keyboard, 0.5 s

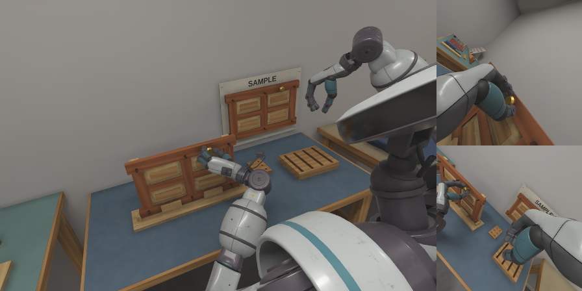R 352 374 883, 0 100 0, -64 0 77, 20, tips 21 38 154, 34 78 155, 9 78 155. L -80 532 879, -38 0 93, 90 24 37, 23, tips 22 -35 153, 33 -79 154, 9 -79 155. Base. Camera 1610, -4 50 87, 100 9 0

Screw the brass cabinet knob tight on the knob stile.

L> k21 j52 x15 thumb 0 -4 -2 index 0 2 0 middle -1 2 -1
